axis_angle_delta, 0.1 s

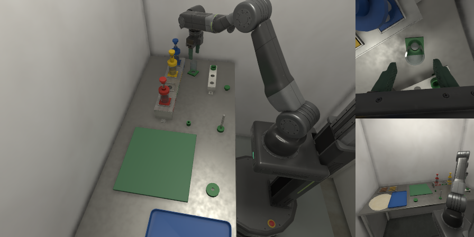R 522 -465 138, 0 0 -100, -41 -91 0, 64. Base. Camera 433 556 824, 12 -61 -78, -99 -17 -2

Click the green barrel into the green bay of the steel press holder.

position: 0.0 0.0 -1.6; rotation: -0.95 -0.12 0.30 0.2
base: 0.0 0.0 0.0
